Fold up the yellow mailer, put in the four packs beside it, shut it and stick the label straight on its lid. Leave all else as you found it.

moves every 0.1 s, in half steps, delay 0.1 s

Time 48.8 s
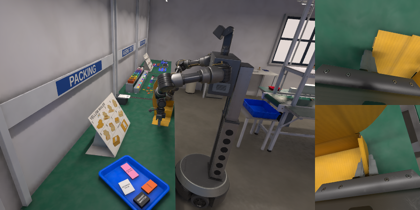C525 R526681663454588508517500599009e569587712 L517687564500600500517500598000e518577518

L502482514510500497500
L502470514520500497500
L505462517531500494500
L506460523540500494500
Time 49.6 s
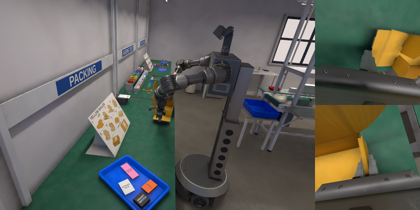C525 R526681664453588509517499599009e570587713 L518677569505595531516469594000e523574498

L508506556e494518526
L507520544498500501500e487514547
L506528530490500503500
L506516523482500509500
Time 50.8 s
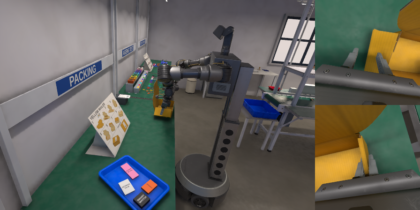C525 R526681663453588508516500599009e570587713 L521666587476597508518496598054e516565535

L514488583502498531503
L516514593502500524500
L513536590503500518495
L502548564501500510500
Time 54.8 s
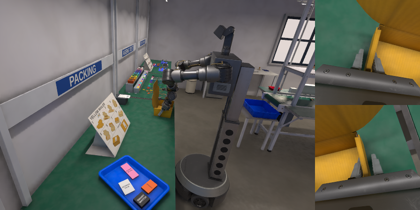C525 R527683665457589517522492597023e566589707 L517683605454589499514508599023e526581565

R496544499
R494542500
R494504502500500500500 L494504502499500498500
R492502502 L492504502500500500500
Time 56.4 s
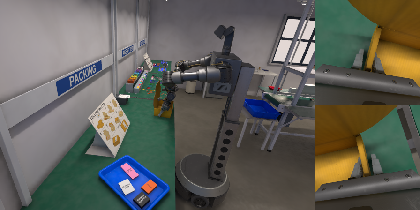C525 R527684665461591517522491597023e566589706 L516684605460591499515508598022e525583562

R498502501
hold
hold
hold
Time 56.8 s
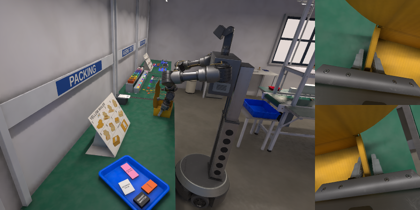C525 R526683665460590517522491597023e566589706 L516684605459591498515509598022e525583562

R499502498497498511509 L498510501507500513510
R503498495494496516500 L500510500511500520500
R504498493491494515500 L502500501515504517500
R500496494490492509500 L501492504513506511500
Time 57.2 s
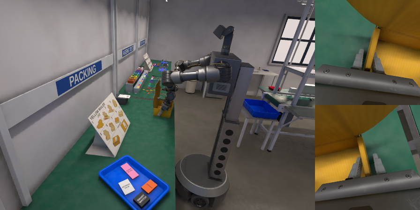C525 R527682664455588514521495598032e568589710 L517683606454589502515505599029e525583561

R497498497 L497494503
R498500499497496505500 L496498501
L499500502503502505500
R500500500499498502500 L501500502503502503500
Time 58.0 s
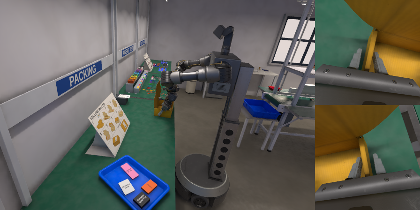C525 R527682663452587509518500598032e570588713 L517682607452587508517500598032e524583559

R500462500 L496498499501504496500
R499448498 L494496502
R501448498
R501448498 L500500500500502500500
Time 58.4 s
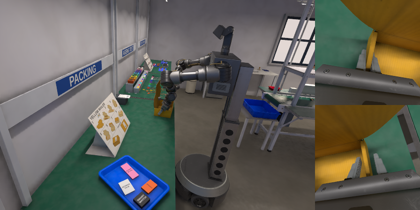C525 R527676663451587509518500598035e570585713 L516682607453588509519500598009e523582558

R502448501
R502450499
R506452500 L500496500
R523460508499506498500e490464503 L502482501500502500500
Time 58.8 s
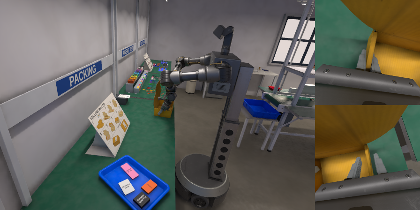C525 R527665663451587509518500598035e568579714 L516682607453588510520500598009e523581558

R545468521499512498500e487452497 L509466510500506500500
R569468534499522498500e476432486 L526466537500518500500
R581464541499526496500e470412471 L544476559500526500500
R574468538499524496500e472416466 L547488562500524500500
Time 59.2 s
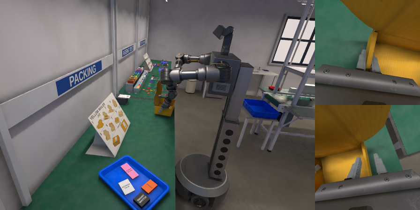C525 R535658667453587512525500597035e565569713 L518677609454588512525500597009e523578559

R558478530499518498500e478444473 L535496547500518500500
R533486516e492474484 L520498528
R514496507501504498500
L501500502502500499500
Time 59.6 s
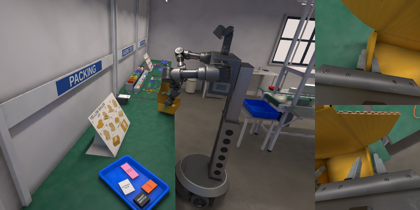C525 R547653673455588517537501593035e561557709 L525675619456588517538501593009e526578567

hold
hold
hold
hold
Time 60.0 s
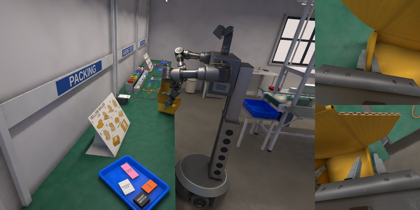C525 R547653673456588518538500593035e561557708 L525675619456588518538500593009e526578566

R504500499
hold
R503500497
hold
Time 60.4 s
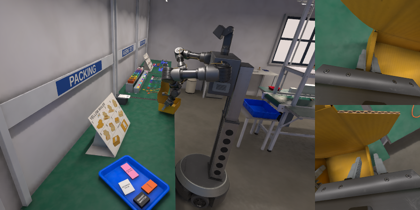C525 R547653673456588518537500593035e561557708 L525675619456588518538500593009e526578566

hold
hold
B500500501
B500500506
B500500515
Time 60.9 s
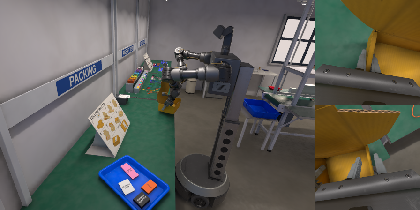C525 R547653672456588517537500593035e560557707 L525675619456588517537500593009e526578566

B500500526
L499500496 B500500536
R499498496 B500500545
B500500554
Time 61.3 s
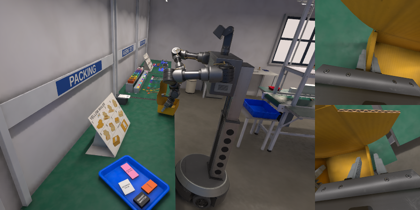C525 R539653662454588513527500596035e548557698 L523676606454588513527500596009e529578554

L501498498 B500500561
R499500498 B501500566
B501500572
L499500498 B500500577
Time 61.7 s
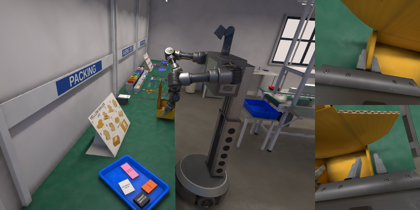C525 R528653643453588505511500599035e534557683 L522675586453588505511500599009e535578538

B500500579
B501500580
B501500579
B501500578
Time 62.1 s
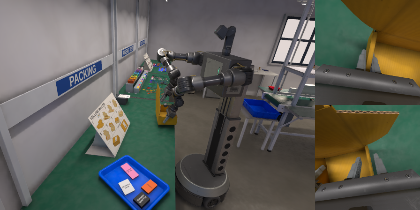C525 R519653614453588494487500599035e515557655 L526675557453588494487500599009e550578513

B501500576
B501500572
B500500565
L501498502 B500500558
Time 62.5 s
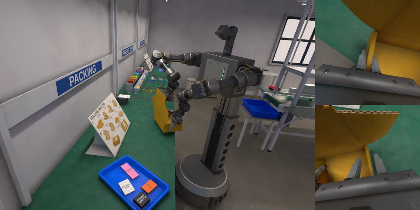C525 R516653586456588483465500594035e503557624 L536676531456588483465500594009e570578494

B501500551
B501500543
B500500535
R501500502 B500500524
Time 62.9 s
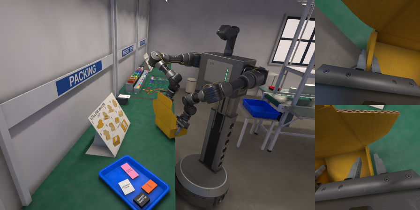C525 R518653567459588477452500587035e499557601 L546675517459588477452500588009e585578484

L501498502 B501500514
R499500504 L499498504 B503500504
B510500500
B523500500
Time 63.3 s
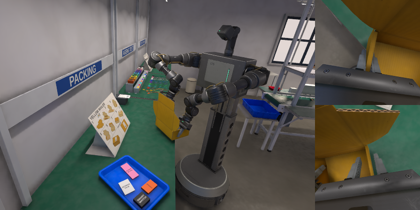C525 R519653563459588476449500586035e498557594 L548675513459588476449500586009e590578481

R497502497 B537500502
B548500504
B555500504
B560500504
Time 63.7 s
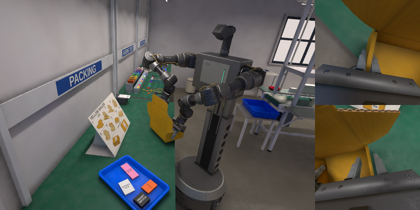C525 R505653553459588476449500586035e487557586 L534675503459588476449500586009e578578473

B562500503
B560500503
B554501502
B546501502
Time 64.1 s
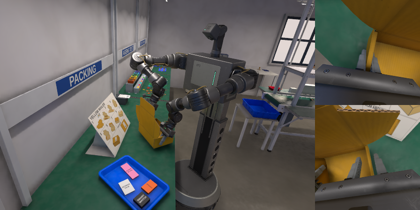C525 R485653535460588476449500586035e467557569 L514676486459588476449500586009e558578456

B536501501
B523500500
B510500499
B501500491
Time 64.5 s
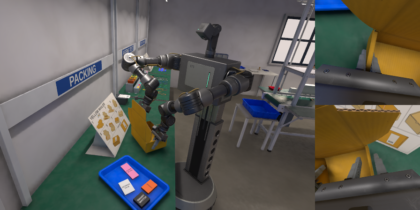C525 R474653526460588476448500586035e455557558 L503676476460588476448500586009e547578445

R505496505 B499500478
L501498504 B500500462
R497502503 B500500449
B500500439
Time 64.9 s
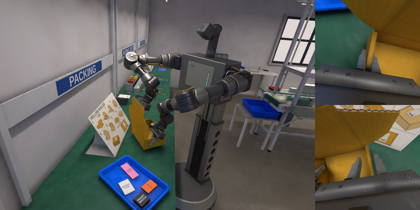C525 R474652536458588479455500589035e455557566 L499675484457588479455500589009e540578448

R499500504 L499500502 B500500432
B500500428
L503496503 B499500428
B499500430
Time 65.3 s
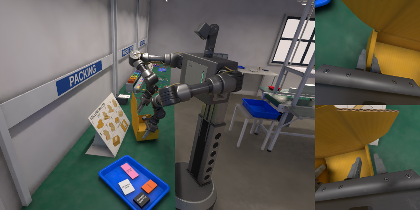C525 R472653562454588488474500597035e460557594 L486676506454588488474500597009e521578462

B500500434
B500500442
B500500454
B500500467
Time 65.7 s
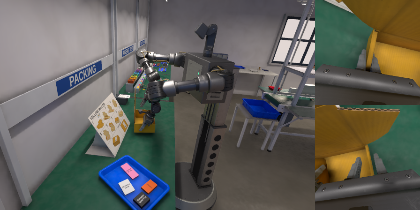C525 R476653586453588496493500600035e471557621 L480675528453588496493500600009e505578479

B500500482
R499500496 L501500496
R498500494 L500500494
hold
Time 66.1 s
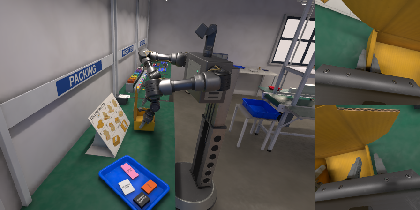C525 R478653592453588499498500600035e476557629 L479675534453588499498500600009e500578485

hold
hold
L506498482
L509498456500498500500
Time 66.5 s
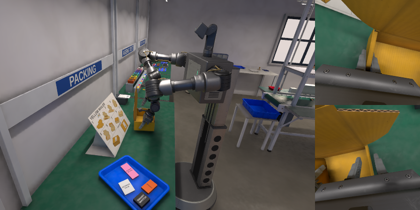C525 R478653591453588499497500600035e476557628 L479675533453588499498500600009e500578485

L514500426502494499500
L517500409502492499500
L521498399500490500500
L521498397500490500500e513484416
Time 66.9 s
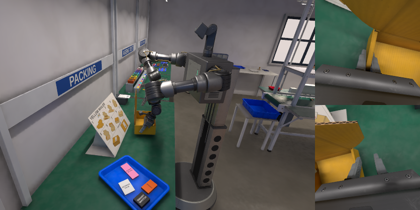C525 R478653591453588499497500600035e476557628 L482675518453588497494500600009e501577473

L521498399500490500500e524498403
L521498399500490500500e536510391
L523500397500492500500
R499498496499500498500 L521502397502492499500
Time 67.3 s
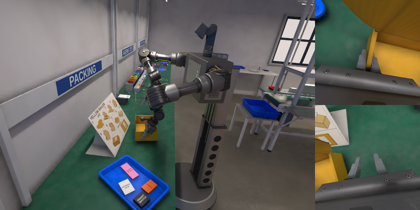C525 R478653591453588499497500600035e476557628 L486675498453588494487500599009e505577454

R492492484499500488500 L518510411e558512398
R484486469498498476465 L513518432e559524416
R479484458495494456500 L509528463500498500500e541530452
R476482455493492440500 L502530485e520524482
